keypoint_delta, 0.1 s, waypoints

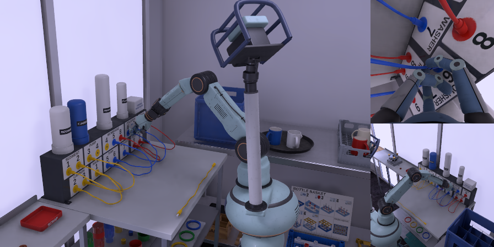R -287 747 1977, -66 71 26, -66 -71 26, 22, tips 0 28 100, 10 -11 136, -9 -11 136. Base. Camera 889, 1 33 94, 100 -2 0

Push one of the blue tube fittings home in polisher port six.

R504502499490490504508509497t500500500i487509498m511507498 B500500500
